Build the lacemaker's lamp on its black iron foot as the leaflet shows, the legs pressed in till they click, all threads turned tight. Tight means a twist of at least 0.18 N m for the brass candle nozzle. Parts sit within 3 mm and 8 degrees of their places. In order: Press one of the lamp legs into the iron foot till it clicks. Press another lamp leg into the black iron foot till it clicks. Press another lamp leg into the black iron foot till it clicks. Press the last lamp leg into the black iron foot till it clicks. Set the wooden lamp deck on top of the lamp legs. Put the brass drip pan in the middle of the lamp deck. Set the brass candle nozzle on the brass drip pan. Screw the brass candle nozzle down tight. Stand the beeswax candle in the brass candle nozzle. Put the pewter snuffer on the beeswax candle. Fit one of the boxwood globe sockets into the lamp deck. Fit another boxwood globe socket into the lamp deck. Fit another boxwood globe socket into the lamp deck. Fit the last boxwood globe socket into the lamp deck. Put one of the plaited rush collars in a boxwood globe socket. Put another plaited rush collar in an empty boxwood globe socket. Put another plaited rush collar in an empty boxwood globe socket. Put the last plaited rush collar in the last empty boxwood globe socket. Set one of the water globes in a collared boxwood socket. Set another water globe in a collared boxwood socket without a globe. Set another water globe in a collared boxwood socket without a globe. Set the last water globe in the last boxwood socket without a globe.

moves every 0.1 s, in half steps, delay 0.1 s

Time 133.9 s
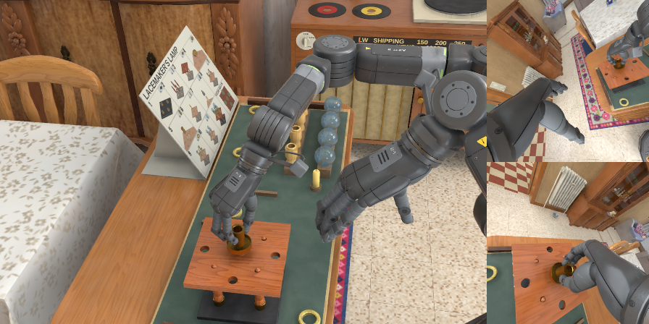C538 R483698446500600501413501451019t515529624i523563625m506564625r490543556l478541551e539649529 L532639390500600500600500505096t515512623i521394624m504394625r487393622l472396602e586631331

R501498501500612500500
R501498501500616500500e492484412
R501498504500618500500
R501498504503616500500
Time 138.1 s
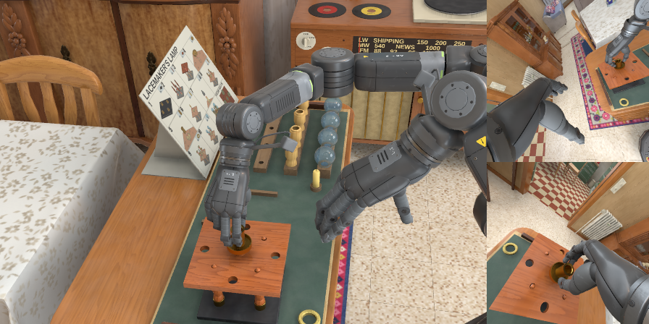C538 R483698446500600501487501401032t515523625i524570625m507570625r490540566l478539559e537657522 L532639390500600500600500505096t515512623i521394624m504394625r487393622l472396602e586631331

R504498501499438501500
R503498503499464501500
hold
R501496504500496500500
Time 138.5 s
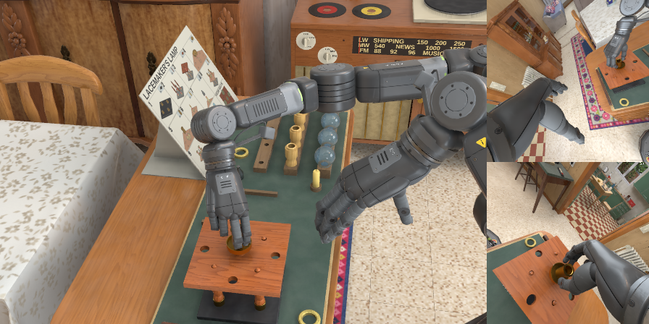C538 R483698446500600499524499403032t515523625i524570625m507570625r490540566l478539559e537657512 L532639390500600500600500505096t515512623i521394624m504394625r487393622l472396602e586630331

hold
R503498503
Rt500505500i500495500m500496500
Rt500506500
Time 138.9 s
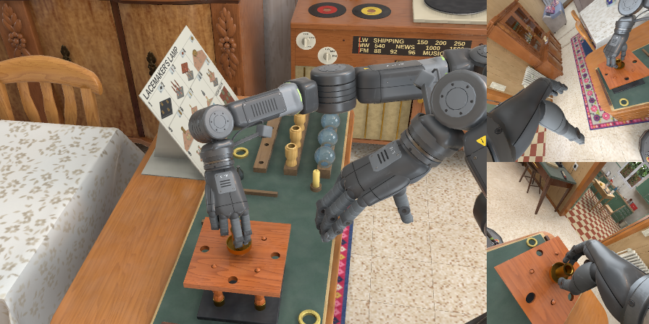C538 R483697446500600500525500403032t515523625i524570625m507570625r490540566l478539559e537656511 L532639390500600500600500505096t515512623i521394624m504394625r487393622l472396602e586631331

Ri500495500m500496500
Rt500501500i500495500m500496500
Ri500495500m500496501
Ri500499500m500495501
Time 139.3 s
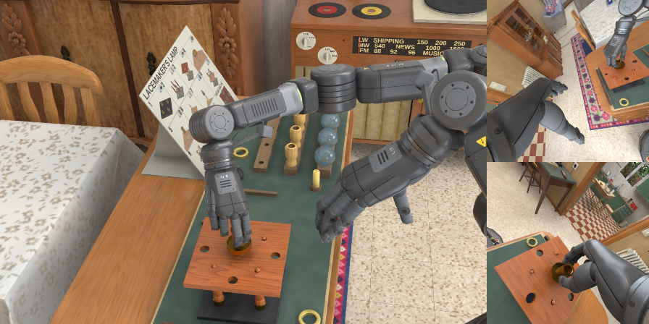C538 R483697446500600500524500403023t515526625i524565626m507565625r490540566l478539559e537656511 L532639390500600500600500505096t515512623i521394624m504394625r487393622l472396602e586631331

Rt501508498i499497499m500499499r500500499
Rt501515496i499495498m499497497r500500497l500500498
Rt501516496i499494498m499496497l501500497
Rt501513497r500500497
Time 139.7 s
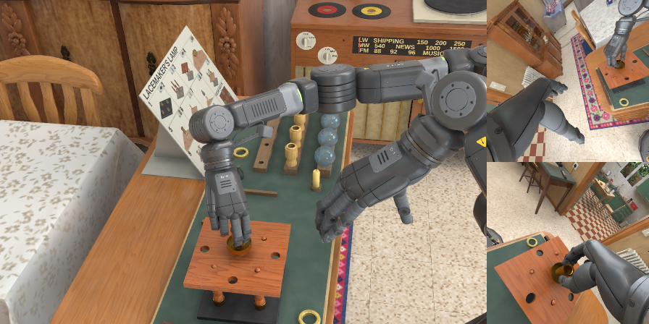C538 R483698446500600500524500403021t515528624i524564626m506565625r490541564l479539558e537656511 L532639390500600500600500505096t515512623i521394624m504394625r487393622l472396602e586631331

Ri499493498r500500497l501501497
Rt502513497m500494498r500500497
Rr500500497l500500498
Ri499493498r500500497l500500498
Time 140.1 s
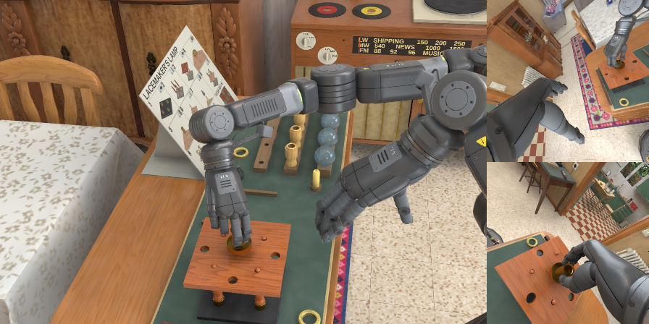C538 R483698446500600500524500403020t515528624i524564625m506564625r490540560l479540555e537656511 L532639390500600500600500505096t515512623i521394624m504394625r487393622l472396602e586631331

R501498501500508500500t502514496l500500498
R501498501500522500500i499492498r500501497l500501498e503496534
R503498503500544500500t501515496l500501498
R503498503501566501500
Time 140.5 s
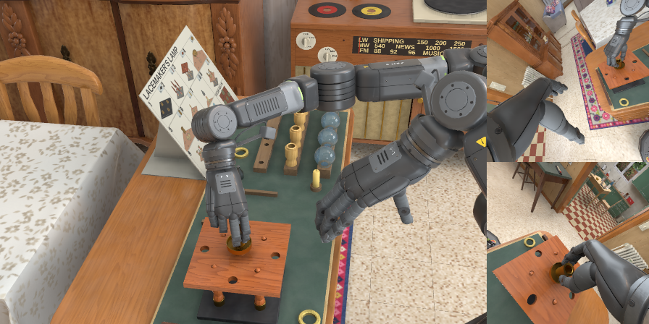C538 R483698446500600500511500401020t515529624i524563626m506564625r491541557l479541552e537656517 L532639390500600500600500505096t515512623i521394624m504394625r487393622l472396602e586631331

R503498503500584500500r499501499l500501499
R501498501499592501500
R501498501499592501500t502515496m500493498r499501499
R501498501500590500500t502517495i498491497m500492497r500501499
